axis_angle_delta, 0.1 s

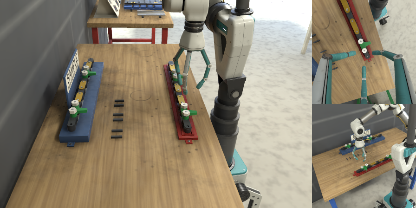R 296 262 172, 0 0 -100, -51 86 0, 60, tips 0 -36 199, 32 18 199, -31 18 199. Base. Camera 585 1130 666, -17 -83 -53, -98 18 3

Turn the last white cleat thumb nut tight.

position: -0.1 0.0 1.1; rotation: -0.99 0.10 -0.08 0.2; gripper: 6.1; thumb: 0.0 0.0 0.0; index: 0.0 0.0 0.0; middle: 0.0 0.1 0.0
base: 0.0 0.0 0.0
